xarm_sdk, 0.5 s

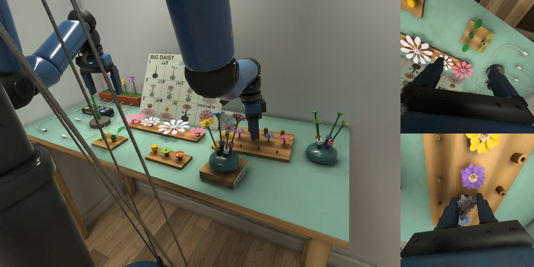R 512 -194 46, 5 -11 -99, 89 45 0, 38. L 330 292 210, 10 3 -99, -29 96 0, 94. Base. Camera -201 -403 455, 75 45 -48, 48 -87 -7
right.set_servo_cartesian([511.6, -194.2, 45.6, 180.0, 7.1, 116.5])
right.set_gripper_position(346)
left.set_servo_cartesian([329.9, 292.3, 210.5, 179.9, 5.8, -162.9])
left.set_gripper_position(850)
base.move(0.0, 0.0, 0.0)

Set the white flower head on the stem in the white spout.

right.set_servo_cartesian([493.3, -228.5, 103.2, 178.3, 10.6, 123.2])
right.set_gripper_position(323)
left.set_servo_cartesian([329.9, 292.3, 210.7, 179.9, 5.8, -162.9])
base.move(0.1, 0.0, 0.0)
